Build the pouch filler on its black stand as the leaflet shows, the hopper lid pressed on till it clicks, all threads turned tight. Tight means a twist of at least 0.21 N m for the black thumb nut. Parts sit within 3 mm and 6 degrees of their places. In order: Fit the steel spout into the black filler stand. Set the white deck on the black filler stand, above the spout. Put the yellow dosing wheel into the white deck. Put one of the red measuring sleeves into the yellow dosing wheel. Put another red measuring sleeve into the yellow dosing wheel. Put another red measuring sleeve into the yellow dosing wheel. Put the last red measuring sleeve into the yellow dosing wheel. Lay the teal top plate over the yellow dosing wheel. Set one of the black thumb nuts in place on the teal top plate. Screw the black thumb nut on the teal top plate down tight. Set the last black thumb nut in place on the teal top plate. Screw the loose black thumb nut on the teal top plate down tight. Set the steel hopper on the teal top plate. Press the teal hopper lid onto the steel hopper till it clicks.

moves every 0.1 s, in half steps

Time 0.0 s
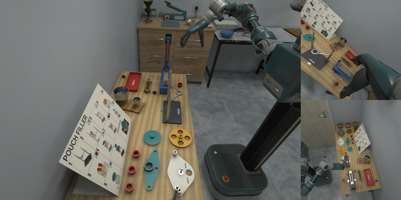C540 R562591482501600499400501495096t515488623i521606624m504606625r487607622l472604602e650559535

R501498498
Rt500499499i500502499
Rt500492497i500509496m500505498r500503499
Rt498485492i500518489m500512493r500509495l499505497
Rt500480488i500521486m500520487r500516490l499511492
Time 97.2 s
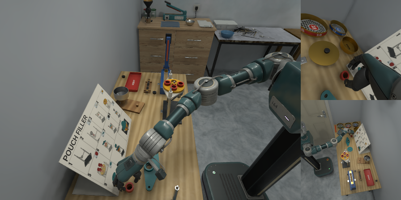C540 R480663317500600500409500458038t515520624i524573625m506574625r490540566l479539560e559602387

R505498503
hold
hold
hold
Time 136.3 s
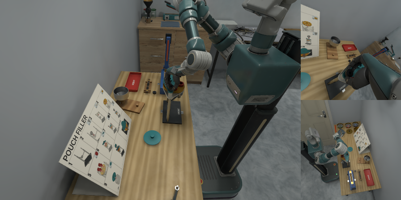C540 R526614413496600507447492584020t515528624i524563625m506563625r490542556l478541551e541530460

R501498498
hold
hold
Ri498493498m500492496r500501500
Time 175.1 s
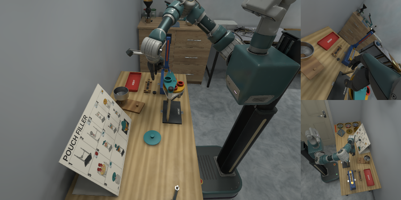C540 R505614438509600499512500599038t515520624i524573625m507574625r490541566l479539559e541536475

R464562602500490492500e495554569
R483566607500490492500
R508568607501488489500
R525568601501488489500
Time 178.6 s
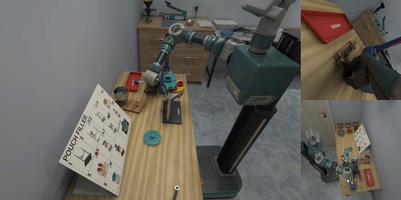C540 R508676480524597501497500600023t515527624i524566625m506564626r490541566l479539559e542582505

Rt500499500i500496500m500500499
Rt500502499i500501500m500498499
Rt501508498i499499499m500496498r500500499
Rt501513497i499497499m500494498r500500497l500500498
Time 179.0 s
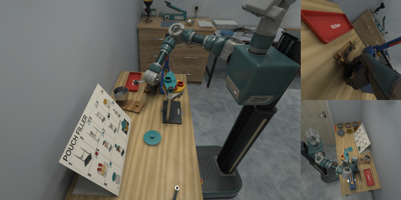C540 R508676480524597501497500600022t515527624i523565625m507564625r490541565l479539559e542582505

Rt501511498l501500497
R502494500i500495499r500500497
R502482500m499494498r500500497l501501497
R501460498t500510497
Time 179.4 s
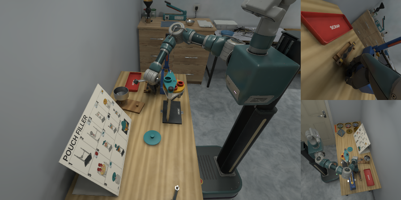C540 R508674481524597501497500600021t515528624i524565625m506563625r490541561l479539555e542581506

R501430498t500511497r500500497l500500498
R501404498l500500498
R501384498t500512497i499495499m500493498r500501497l500500498
R501374498t500513496i499494498l500501498
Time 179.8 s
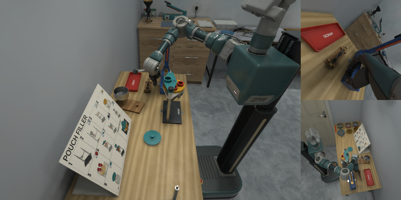C540 R508657480524597500496500600021t515528624i524565625m506564625r490541559l479539553e547573510

R501370498r500501498
R505372495r500501498l500501499
R512374489m500492497l500501499e523434500
R525382477e520424491
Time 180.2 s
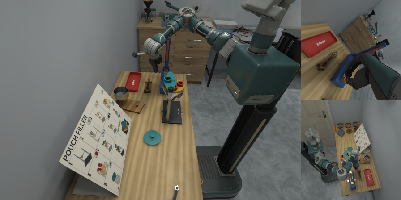C540 R510627479524597500496500600020t515528624i524564625m507564626r490542556l478541551e553562512

R545394456e520418483
R565418436e520418472
R580440422e513428468
R584460417e506440466
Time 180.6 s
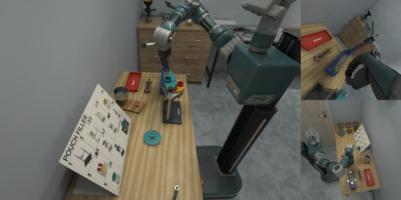C540 R523611466524597501496500600020t515528624i524564625m507563626r490542556l478541551e557545507

R580474422e504442460
R565488436e501454463
R540508461e495482479
R518520483e490502494
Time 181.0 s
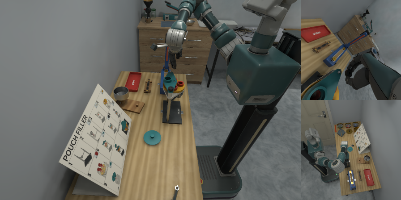C540 R535610456524597501496499600020t515528624i524564625m507563626r490542556l478541551e557536499

R505516495498500499500
hold
hold
hold
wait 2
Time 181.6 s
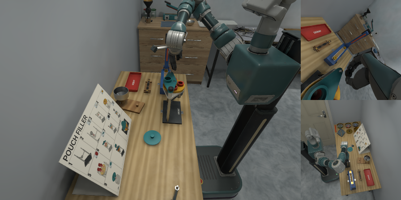C540 R535611456524597500496500600020t515528624i524564625m507563626r490542556l478541551e556537499

R498500499
R493500498
R491502498502500501500t502513497r499501499l500501500
R491502496
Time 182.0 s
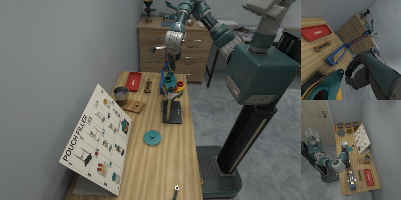C540 R533612456524597501496500600020t515528624i524564625m507563626r490543556l478542551e555537499

R491502496
R491500498
R491500498
R493502498502500500500
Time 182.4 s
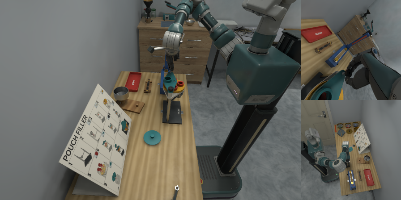C540 R531612456524597501496499600020t516528624i524564625m507563625r490543556l478542551e554537498

R497506497
R501508498
R504510499
R504510499
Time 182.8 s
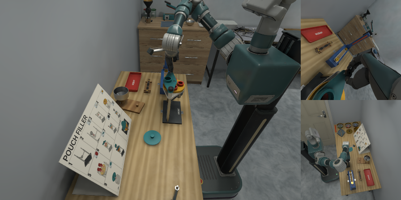C540 R530614456524597502496499600020t516528624i524564625m507563625r490543556l478542551e553538497

R501508498
R501508498t500514497
R501508498
R501508498
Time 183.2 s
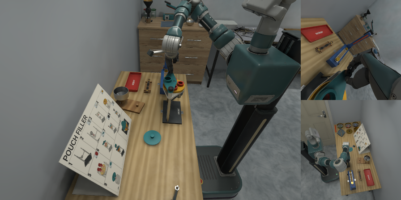C540 R530616456524597502496499600020t515528625i524564625m507563626r490543556l478542551e552539497

hold
R501498498
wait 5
Rt500510497i499496499m499494498
Rt500503499i500499500m500498499
Rt500499500i500501500m500501500
Rt500499500i500501500
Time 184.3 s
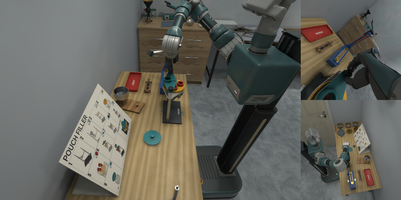C540 R530616456524597502496499600023t515527625i524566625m507565626r490543556l478542551e552539497

Rt500498500i500502500m500502500
Rt500498500i500502500m500502500
Rt500497500i500503500m500504500
Ri500502500m500504500r500499502l500499501
Rt500499500r500498504l500498504
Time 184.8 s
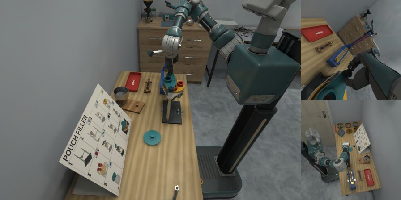C540 R530616456524597502496499600030t515524625i524569625m507569626r490542557l478541551e552539497

Rr500499503l501497504
Rr500499506l501499505
hold
R503500497501500504500r500500504l500500503
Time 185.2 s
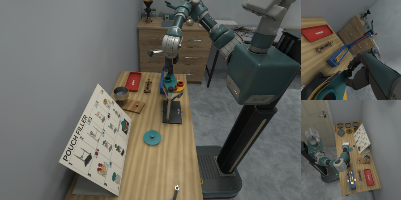C540 R530616456524597502496499600030t515524625i524569625m507570626r490541563l478540557e552539497

R503500497500500515500r500500502
R508500498496500526500r500500502l500500502
R516502500496500534500
R526502504498500532500l501500501
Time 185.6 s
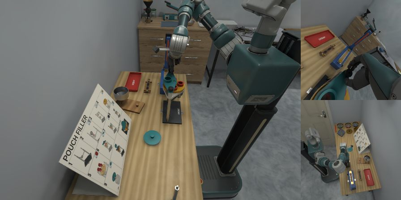C540 R531617456505600500496500600030t515524625i524569625m507570626r490541565l478539559e555538500

R523502519499500521500
R514500530
R499500513r500499501
R487500489
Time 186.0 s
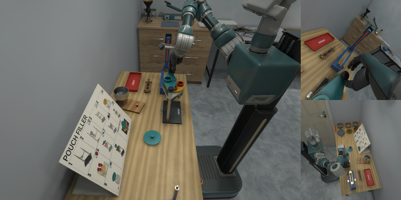C540 R533617459499600500496500600034t513520625i524569625m507570626r490540566l479539559e559540505

R475500483t502506499e484492479
R469500491t503506499
R471498509
R477498514t504506499
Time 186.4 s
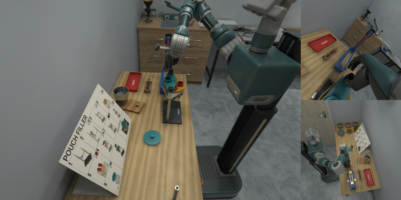C540 R527617459500600500496500600033t515521625i524569625m507570626r490540566l479539559e557539502

R482500478t503507499
R486500437t502508499
R500498451t500502500
R516498492t498498500
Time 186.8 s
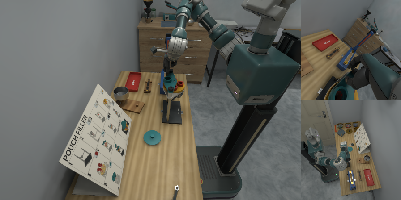C540 R524617451499600501496499600028t517528624i524569625m507573627r490540566l479539559e551538495

R532500515t498496501m499496499
R542500510m499496498e516496515
R543498500m498494498
R540498494m499493498
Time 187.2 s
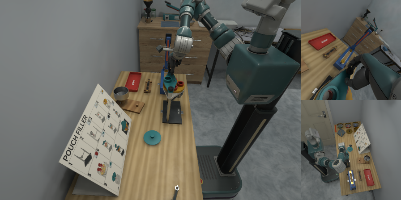C540 R532617454499600500496500600033t515524625i525573626m506570625r490540566l479539559e555537498

R536500487
R529500484m500499500
R509500518i498492499m500502500
R489498554i498490499m500502501
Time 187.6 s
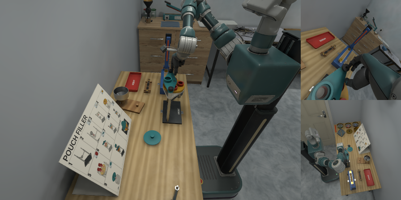C540 R535617455499600500496500600030t515524625i524570625m506568625r490540566l479539559e555537499

R480500544i499492499
R481500505i500499500e500500500
R473498482i501503501
R466498488t504504500
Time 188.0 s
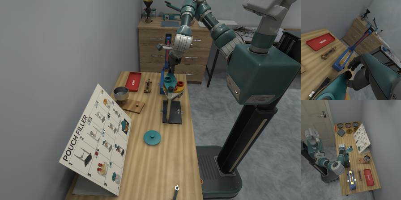C540 R530617457500600500496500600032t511521625i524568626m506569626r490540566l479539559e557539502

R469500508t505504499i500502500
R479500514t505505499
R486500477t503505499
R488498437t501505499
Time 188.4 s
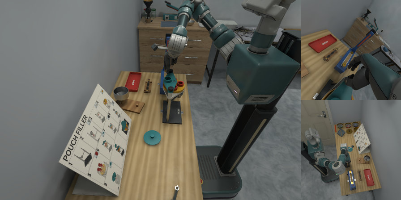C540 R525617456500600500497500600028t517526624i523569625m506569626r490540566l479539559e556539501

R500498449t499500500
R515500492t498498500
R532500515
R544500510m499496498e518496514
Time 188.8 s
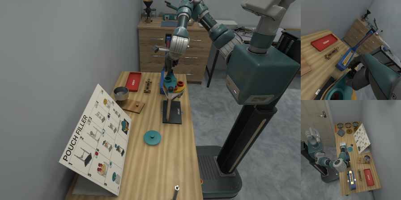C540 R527617454499600500496500600031t516525624i523569625m507573627r490540566l479539559e553538498

R545498499e515492509
R542498494m499494498e512494507
R536500487m500495499
R527500485i499494499m500499500
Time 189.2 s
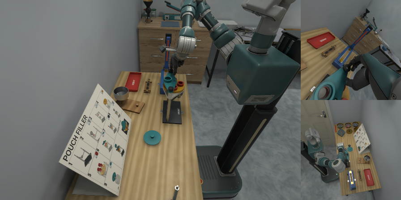C540 R534617453499600500496500600032t515525624i524576626m506568625r490540566l479539559e555536498

R507500519i499492499m500501501
R489500554i499490499m500502501
R482500544i500492499
R481500505i500499500
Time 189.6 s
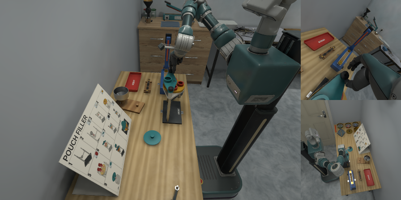C540 R533617460500600499496501600032t513521624i523566625m506569625r490540566l479539559e559540505

R473498484t501503500i500503500
R466498488t504504501
R471498507e500500502
R478500520t505506500
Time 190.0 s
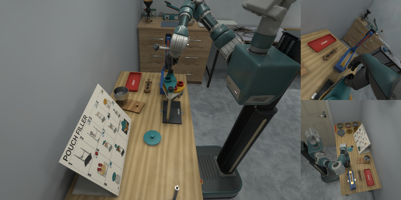C540 R527617459500600500496500600033t515521625i523569625m506569625r490540566l479539559e557540503

R491498515
R499498504t501507499
Rt500505499
Rt499503499
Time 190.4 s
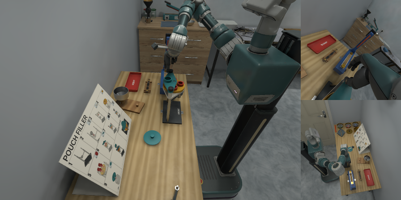C540 R526617461500600500496500600027t518527624i523569625m506569625r490540566l479539559e558540504

Rt498501499
hold
R499500478t497499500
R493500438t497498500
R496500435
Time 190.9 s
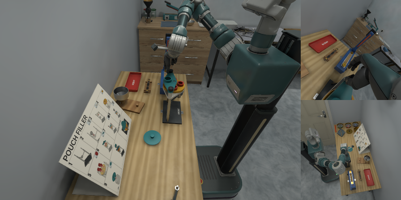C540 R525617456499600500497500600027t515527624i523569625m506569625r490540566l479539559e554539499

R508500473t499498500
R525498508t500498500m500497499
R538500511m500495498
R544500503m499495498
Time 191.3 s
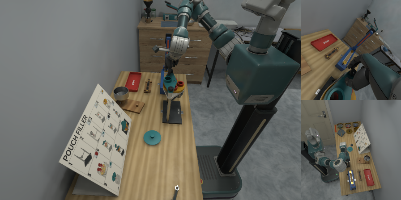C540 R528617454499600500496500600032t515525624i523569625m507574626r490540566l479539559e553538498

R543498498m499493498e515494509
R537498493i500499500m499493498e511492503
R533500482i499495499m499495499e500492492
R518500500i499493499m500501500e506502509
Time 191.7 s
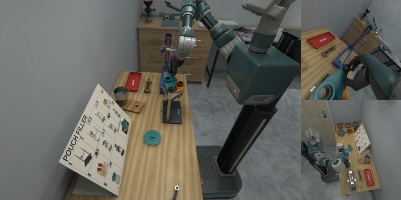C540 R535617453499600500497500600032t515524624i524576626m506567624r490540566l479539559e555536497

R496500542i499490499m500502501e531522552
R483498554i500490499m501503501e537528559
R481500523i500497500e512514522
R477498489i500502500e489498490
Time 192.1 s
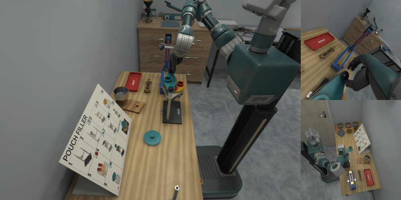C540 R533617459500600499496501600031t512521624i524566625m507569625r490540566l479539559e559539504

R469498485t503504500
R469500499t505504500
R473500517
R481500499t503505500
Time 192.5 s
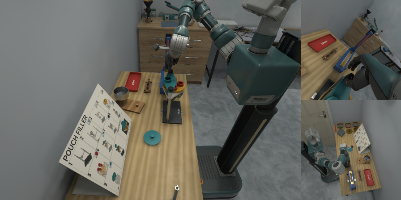C540 R527617459500600500496500600033t516521625i523569625m507569625r490540566l479539559e557540503

R486498452
R495498437t499502500
R507500471t498499500
R524500506t498498500
